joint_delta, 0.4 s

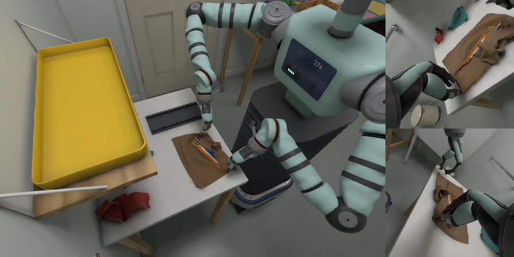R joints 79 61 -91 120 73 -37 25, 408 -82 59, 0 0 -100, 34 94 0, 0, tips 13 32 104, 18 44 106, 3 42 106. L joints 41 41 -61 133 56 -127 129, 378 111 38, 0 0 -100, -99 -10 0, 15, tips 12 -26 105, 18 -54 105, 3 -53 105. Torso joints 227. Base. Camera 676 337 709, -26 -53 -80, -91 40 3

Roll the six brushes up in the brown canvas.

R495496499495495503497500t500509498i499493498m500498499 L495495501498505482512501t500500500i500501500m500500499 B500500500
